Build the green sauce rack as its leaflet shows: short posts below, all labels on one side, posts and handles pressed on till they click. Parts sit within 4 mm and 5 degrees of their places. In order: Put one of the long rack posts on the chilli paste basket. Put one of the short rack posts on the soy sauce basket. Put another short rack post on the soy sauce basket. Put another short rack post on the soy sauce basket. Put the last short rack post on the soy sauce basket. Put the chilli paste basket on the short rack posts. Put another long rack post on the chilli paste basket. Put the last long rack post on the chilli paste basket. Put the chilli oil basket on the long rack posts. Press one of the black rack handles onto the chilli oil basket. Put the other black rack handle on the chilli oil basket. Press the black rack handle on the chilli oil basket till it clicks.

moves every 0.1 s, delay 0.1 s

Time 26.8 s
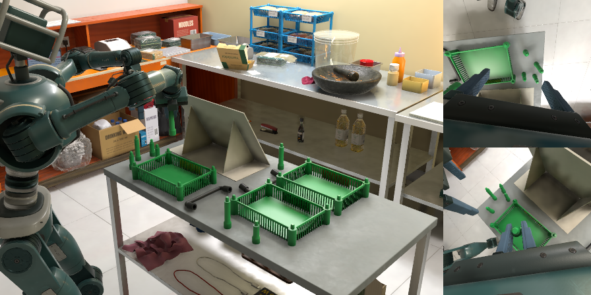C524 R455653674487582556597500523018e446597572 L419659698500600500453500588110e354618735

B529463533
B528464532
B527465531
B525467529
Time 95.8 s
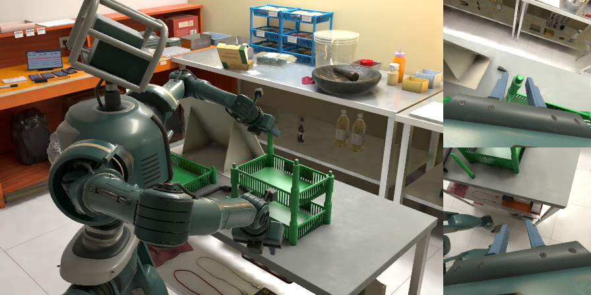C524 R521680508517582555595500470037e474604422 L540659648549564559576501435037e463622671

L500482500
L500467500
L500455501
L500457500
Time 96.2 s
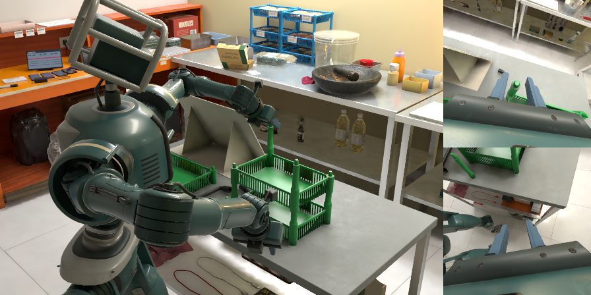C524 R521680508517582555595500470037e474604422 L540647648549564559576501435037e464621671

L500470500
L500485500
L500494500
hold
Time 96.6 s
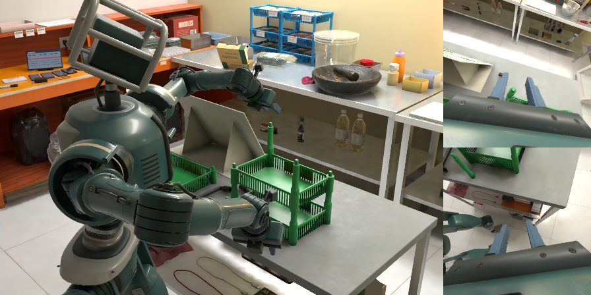C524 R521680508517582555595500470037e474604422 L540638647549564559576501435037e465620670

hold
hold
B500501502
B498503510
B496506523
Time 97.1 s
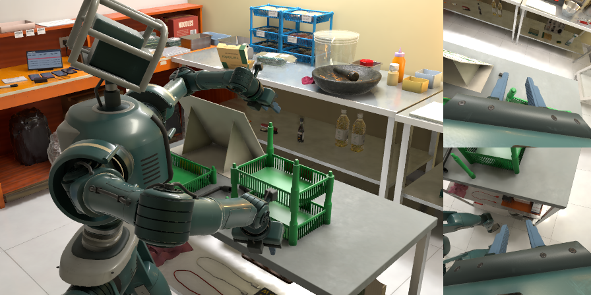C524 R521681510517582555596500471037e475604423 L539638649549564560577501436037e464620671

B493509536
B491512548
B488515558
B487517566
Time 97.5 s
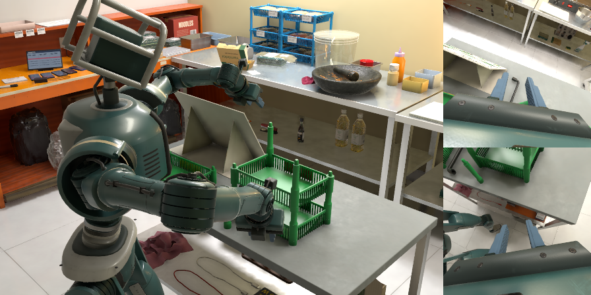C524 R522681528509582557599500484037e488604436 L521638669540564566585501447037e443620681

B486518571
B485519576
B484520579
B485520577
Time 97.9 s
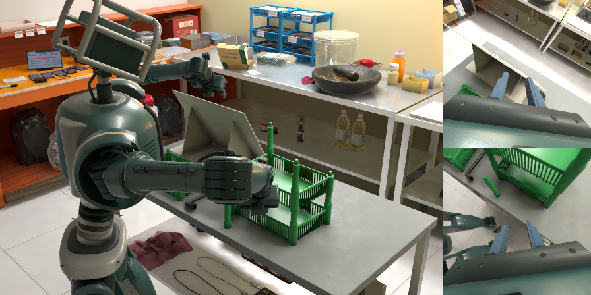C524 R516681558497582557600500506037e504604461 L485638695525564573594501467037e406620690

B485519574
B486517569
B488515561
L500500499501500500500 B490513552
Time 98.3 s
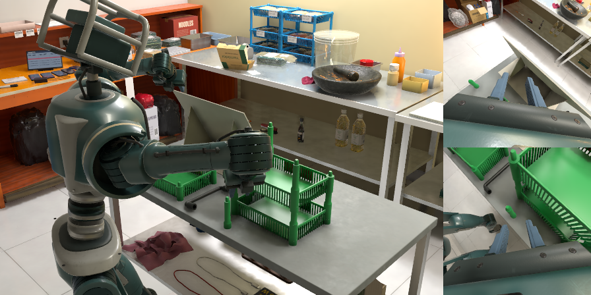C524 R504680587484582555596500528037e513604487 L443638714508564577599501489037e371620691

B492511542
L500500500 B495508530
B497504517
hold
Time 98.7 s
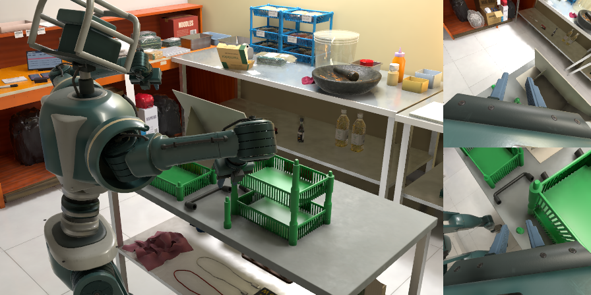C524 R499680596480582554594500535037e516604500 L427638718502563577600501497037e355620689

hold
hold
hold
hold
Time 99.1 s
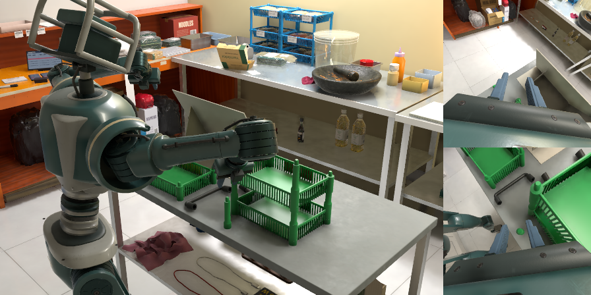C524 R499680596480582554594500535037e516604499 L428638717502563577600501496037e355620689

hold
hold
R501508499 L490501507495499500500
R502516499e503512501 L479502515490499500500
R501517499e503515501 L469503522485498499500
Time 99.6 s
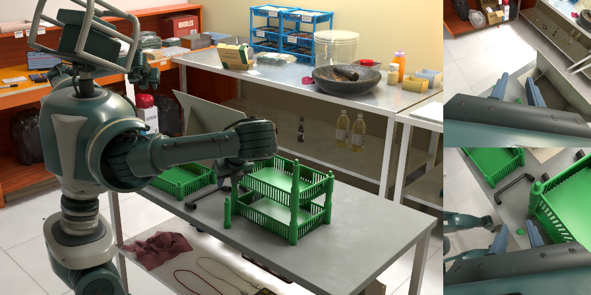C524 R500683596480582554594500535037e517606500 L425638719501567574600501497037e351620687

R500514500e503513499 L466507523482498499500
R500510500 L474522516481498499500
R501506500 L485538507481498500500
R501504500 L492549502481498500500
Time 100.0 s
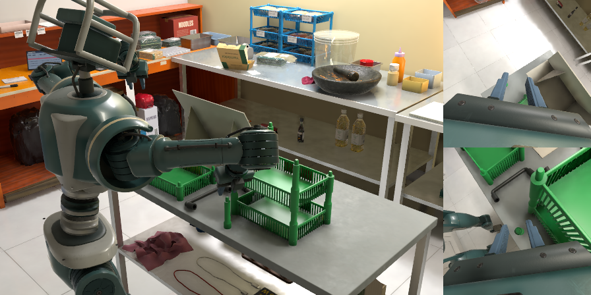C524 R500688596480582554594500535037e517610500 L413645727501584555600499500037e342618681

L495551499481497499500
L496552498481497499500
L496551498481498499500e506505505
L497550498481498500500
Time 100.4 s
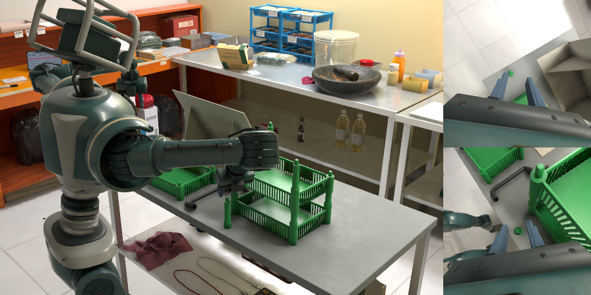C524 R500688596480582554594500535037e517610500 L411667727500596529600499504037e342619682

L497547498482498499500
L497539498485498499500
L497527499490498500500
L498516499494499500500
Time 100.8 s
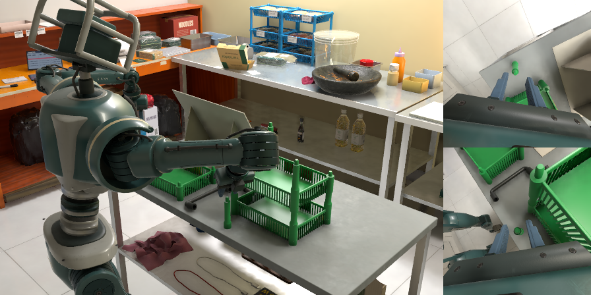C524 R500688596480582554594500535037e517610500 L409687726500600504600500508037e346620684

L500509499497500500500
L500503500499500500500
hold
hold
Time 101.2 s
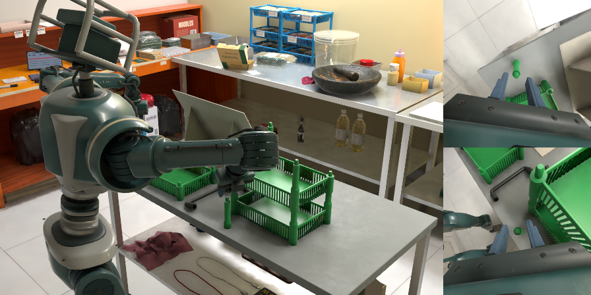C524 R500688596480582554594500535037e517610500 L409689726500600501600500508037e347621685

R498508500500500501500 L499508499499500501500
R496516500 L499517499499499501500
R497521500500500501500 L500522499499499501500
R499521501 L501522500
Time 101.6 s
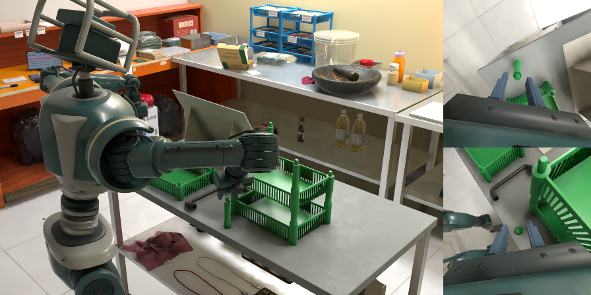C524 R499694596479582554594501535037e518613501 L409695725499600499600501509037e349621686

R499520500e502517502 L501520500
R500517500e501517502 L500517500
R500510500 L500510500
R500504500
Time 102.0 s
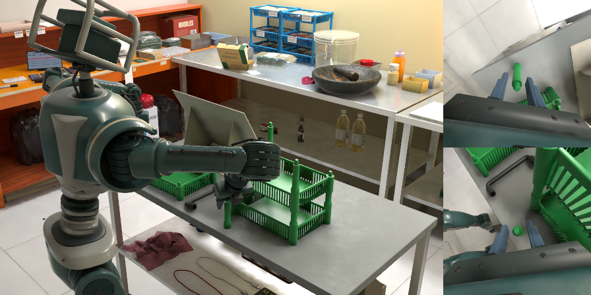C524 R499701596479582554594501535037e519619502 L409702725499600499600501509037e350623687

L500500500
R500500499500500500463 L500500499500500500463
hold
hold
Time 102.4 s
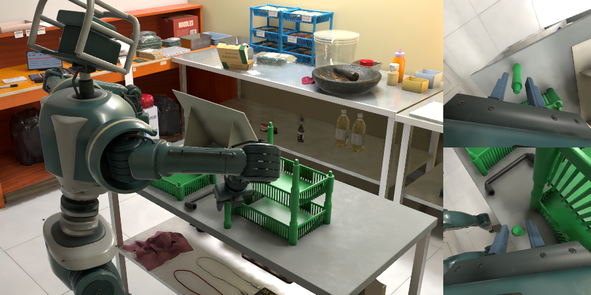C524 R499701596479581554594501535033e519619502 L409702725499600499600501509028e350623687

hold
hold
hold
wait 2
R500486500 L500487500
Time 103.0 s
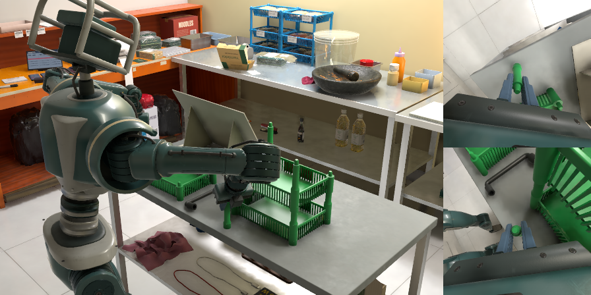C524 R499701596479581554594501535018e519619502 L409702725499600499600501509018e350623687

R500471500 L502473498
R500457500 L506461493500501500500
R500450501 L510455488500502500500
R500446501e494477489 L514452485500503500500
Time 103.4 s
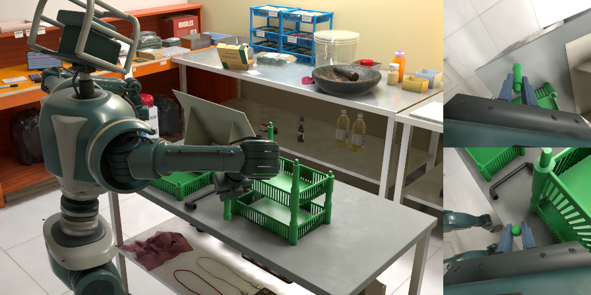C524 R499685596479582554594501535018e517612497 L412687722499600500600501508018e348621685

R500444500500501501500e492474489 L515451483
R504443501e492477490 L516450482500502500500
R510447502500503500500 L517452481500503500500
R526456505500507500500 L521456476499503500500
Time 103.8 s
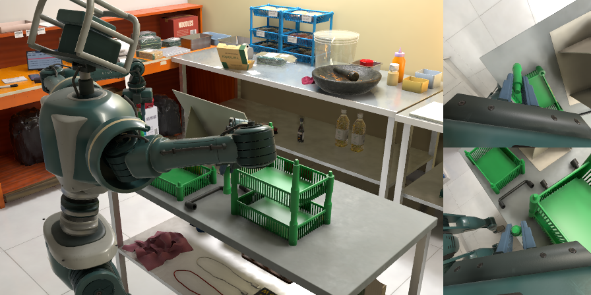C524 R500664596480581554594501534018e514602493 L418668716499600500600501505018e350620687

R542469506500512500500 L525463471499503500500
R553483508500514500500 L531473466500503500500
R558494508500516500500 L534484462500503500500
R560500508500517499500e504499513 L536494460500503500500e532498511
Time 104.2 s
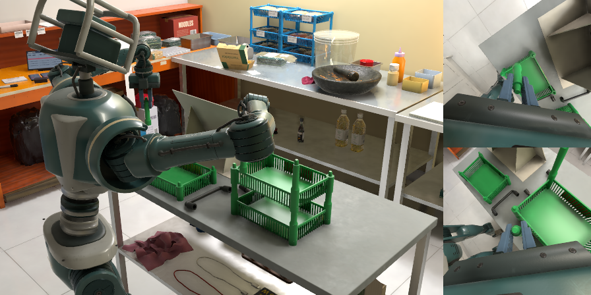C524 R521653599490582557599502514018e514601495 L431654701499600500600501500018e360621691

R561501507500517499500e504498514 L537499459499503500500
R560500505500516499500e504498516 L537500458499502500500
R560501503500517499500 L536501458499502500500
R561501501500517498500 L536500458500503500500
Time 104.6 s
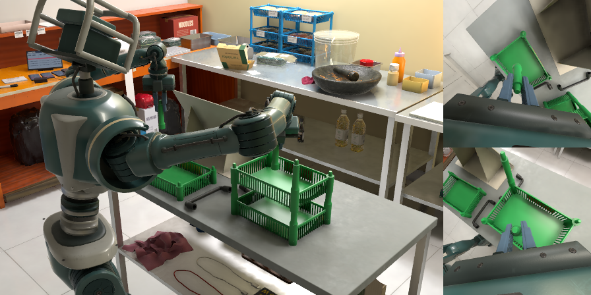C524 R544653601503582557600502493018e516600502 L445653686499600500600501497018e376620695

R561500499500517498500 L537500459
R559500498501516498500 L537500459499502499500
R555500497501515499500 L537500458499503499500
R544500497500512499500 L537500458e547487492
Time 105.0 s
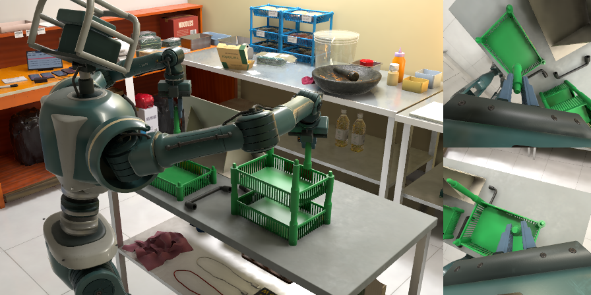C524 R569653601517582555595501470018e518603511 L461653668499600500600501493018e397620695

R531500498500509499500 L537500459500503500500
R518500498500506499500 L536499459
R510500499500503499500 L536500459500503499500
L536500458500503499500e543486479
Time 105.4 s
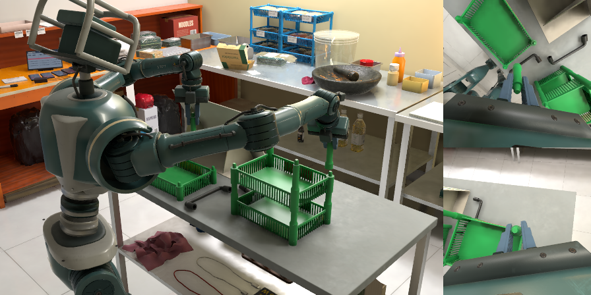C524 R581653600524582553591500459018e518604516 L477653651499600500599501490018e418616689

R501500500 L536500458e542483475
R500500500 L537499459500502499500
L537500459500503499500
L536500461499503500500
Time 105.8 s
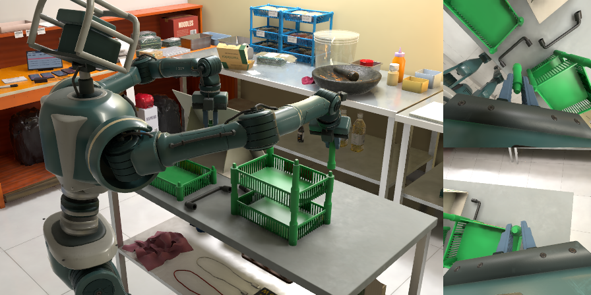C524 R582653600524582552591500458018e519604516 L495653631500600501599500485018e437611676

L533500463499502500500
L526500470500502499500
L519500479
L511500489
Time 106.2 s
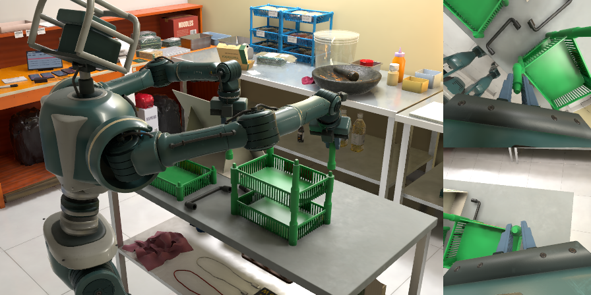C524 R582654600524582552591500458018e519604516 L505653619500600501598500482018e448610664

L506500494
hold
L501499499
hold
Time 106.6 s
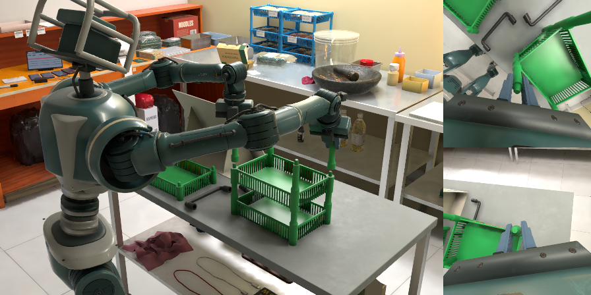C524 R581653600524582552591500459018e519604516 L508653616500600500598500482018e449610662

hold
hold
L500501500
L499503500
L498505500
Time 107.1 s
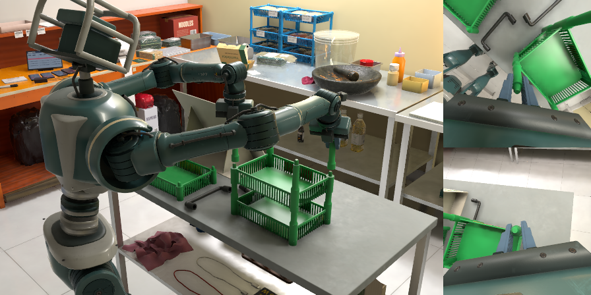C524 R581653600524582552591500459018e519604516 L508654616500600500598500482018e449610662

L499506500
L500506500
L500505500
L499505500
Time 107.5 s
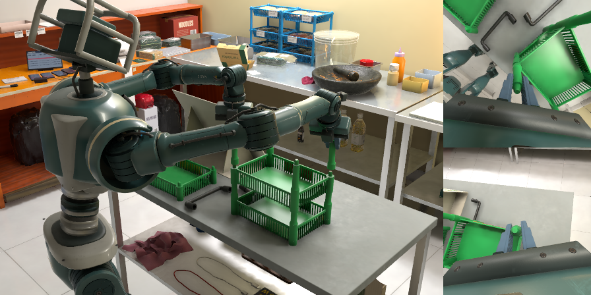C524 R581653600524582552591500459018e519604516 L507656616500600500598500482018e449612663

L499505500
L500505500
L500505500
L500505500
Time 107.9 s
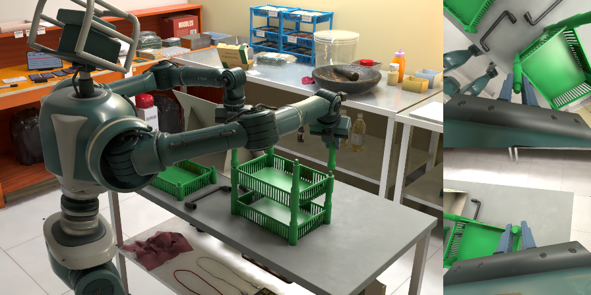C524 R581653600524582552591500459018e519604516 L507658616500600500598500482018e449613663

L500505500
L500506500
L500507500
L500509500
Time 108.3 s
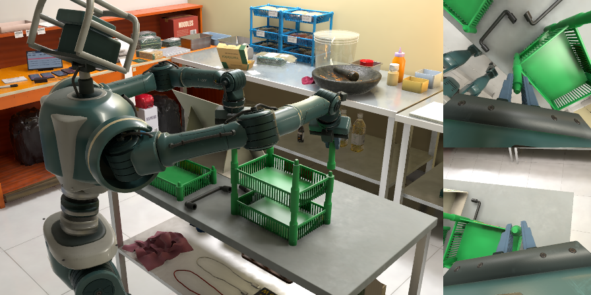C524 R581653600524582553591500459018e519604516 L507659616501600501598499482018e449613663

L501511500
L501513500
L501514500
L501501500
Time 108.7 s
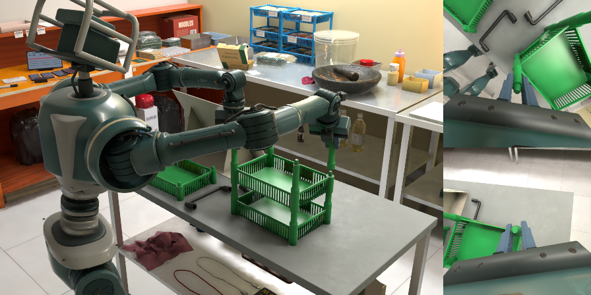C524 R581653600524582553591500459018e519604516 L507659616500600501598500482018e449613663

hold
hold
hold
hold
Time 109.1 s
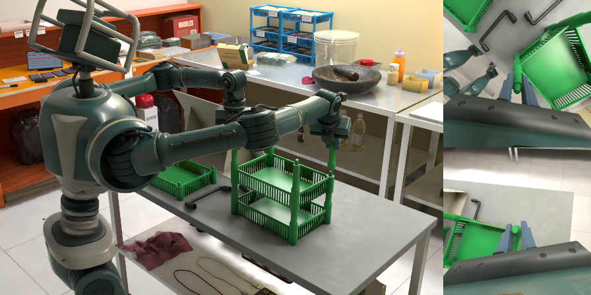C524 R581653600524582552591500458018e519604516 L507659616500600501598500483018e449613663

hold
R500502500
R500504500500500501500
R500505499
R500505500500500501500
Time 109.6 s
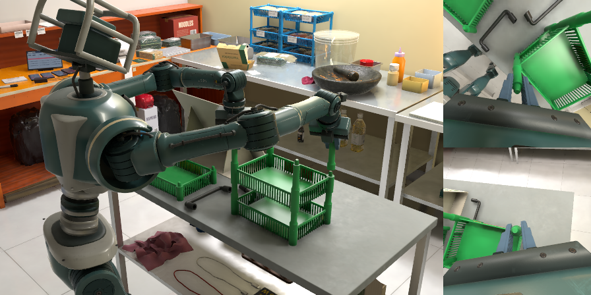C524 R581654600523582552591501458018e519605516 L507659616500600501598500482018e449613663

R500505500
R500506500
R500505500
R500506500
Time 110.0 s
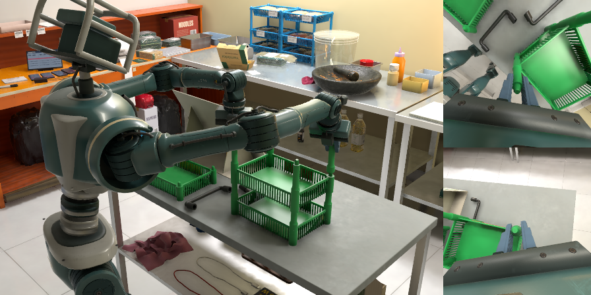C524 R581657600523582552591501458018e519606516 L507659616500600500598500482018e449613663

R500506500
R500506500
R500505500
R500505500
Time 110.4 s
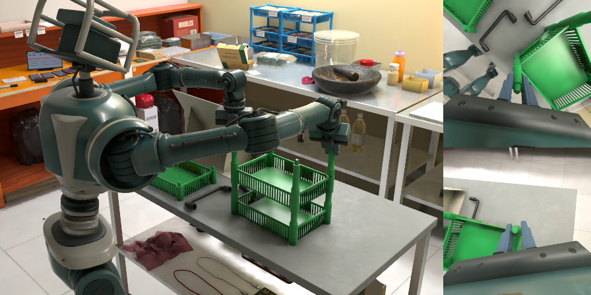C524 R581659600523582552591501458018e519607516 L507659616500600501598500482018e449613663

R500506500
R500506500
R500509500500500501500
R501511500
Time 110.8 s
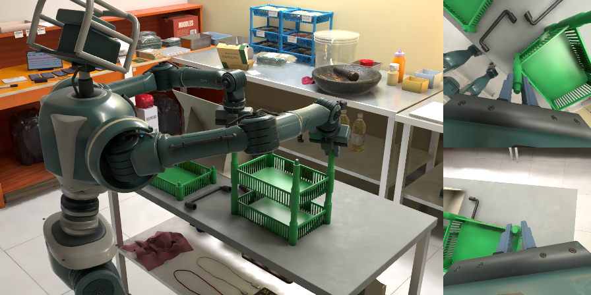C524 R581659600523582553591501458018e519607516 L507659616500600501598500483018e449613663

R501513500
R500515500
R500516500
R501501500500500500500 L501501500500500500500
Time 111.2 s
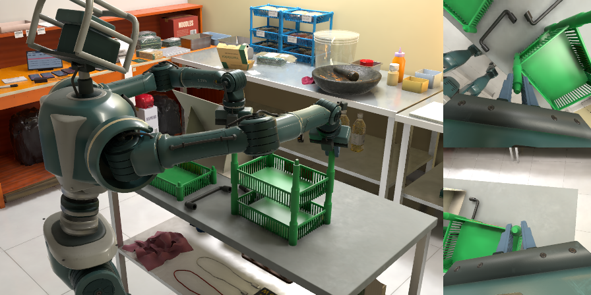C524 R581660600523581554591502458018e519608515 L507659616500600501598500483018e449613663

R500501500499500501500
hold
hold
hold
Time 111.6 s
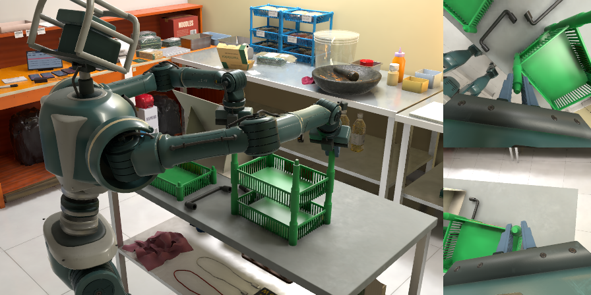C524 R582660600523581553591502458018e519608515 L507659616500600501598500483018e449613663

hold
R500501500500500500519 L501501501500500500519
R499501500499499500500
R500501500
hold
